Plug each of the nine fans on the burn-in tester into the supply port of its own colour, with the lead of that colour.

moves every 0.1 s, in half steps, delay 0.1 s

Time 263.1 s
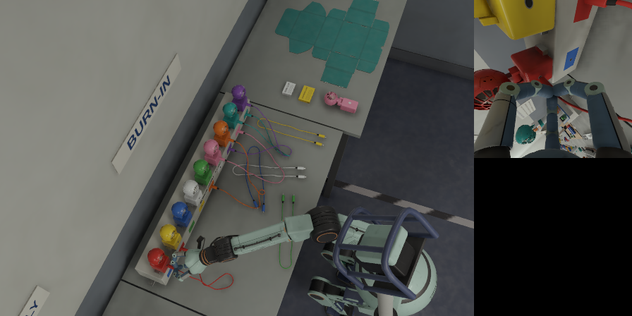C563 R428943358420560490549555432001t500493629i508504633m491504633e562884379

R487500507t500506497
R485502509i486493489
hold
Ri486492489m514493489
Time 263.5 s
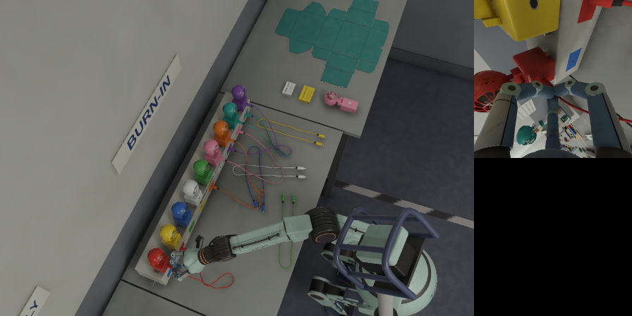C563 R427943359420560490549555433001t500494629i508505633m491505633e561885379

R498502502
R502502500
R506502499
R510500497m514493489
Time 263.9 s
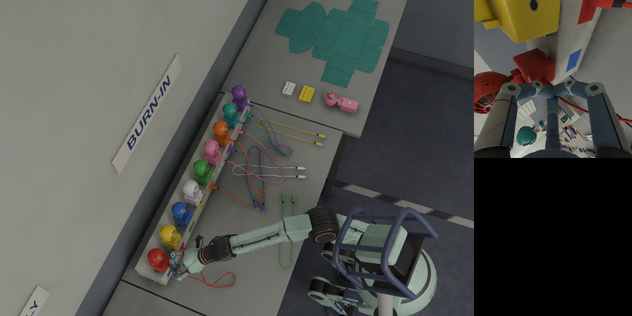C563 R428943359420560491549555432001t500494630i508504633m491504633e561884379

R506500497
R502500498
R500500500
Rt500506496m514494489
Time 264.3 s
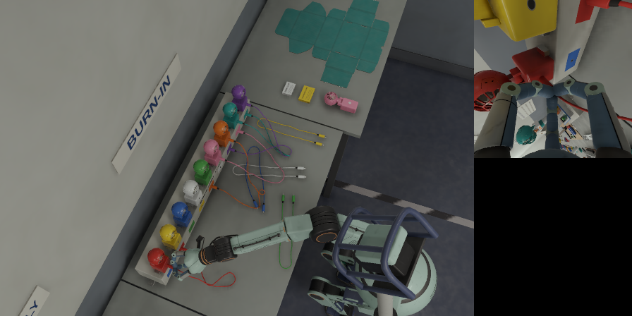C563 R428943358420560491549555432000t500493630i508503633m491503633e562884379

Rt500505497i487494491m512495491
Rt500504498i489495492m511496492
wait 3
Ri489495492
Rt500500499i494498494m506498494
Rt500493501i502503498m498503498
Rt500488502i508506499m493506499
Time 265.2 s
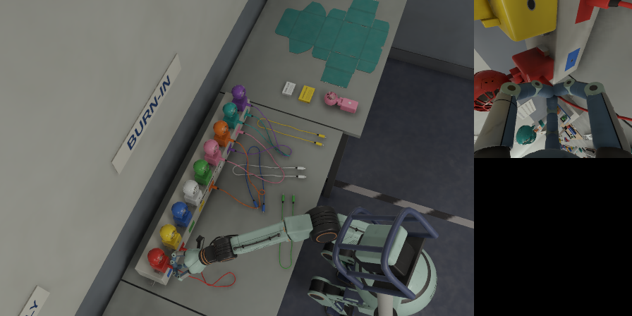C563 R428943358420560491549555432004t500490631i508504632m491504632e562884379

Ri510507500m492507500
Rt500493501
Ri504502501
hold
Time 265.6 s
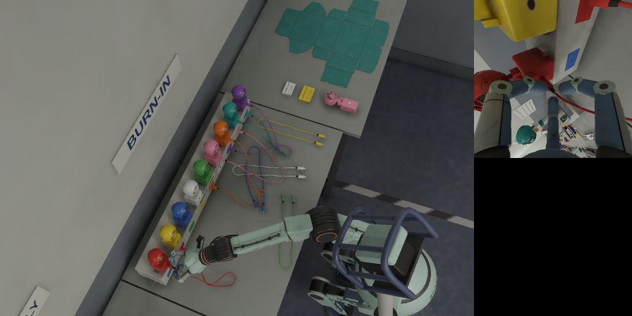C563 R428943358420560491549555432023t500481632i517510632m483510632e562884379

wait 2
R504498500
R522488498m500499500
R544476500
R564470521500502498500
